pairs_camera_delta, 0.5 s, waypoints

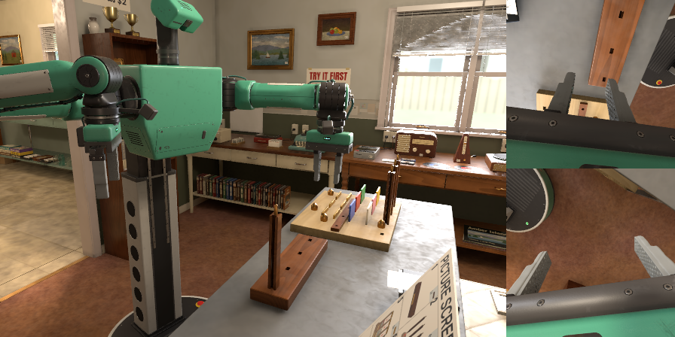R -291 29 701, -1 97 25, 20 25 -95, 110. L 194 23 917, -2 97 24, -89 -12 43, 40. Base. Camera 527, 1 -97 -25

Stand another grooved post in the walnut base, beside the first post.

R: position x=+0 y=+0 z=+0 | L: position x=+147 y=-33 z=+137 rotation rx=+0.0 ry=+0.1 rz=-0.3 | base forward=+0 left=+0 turn_left=+0.0
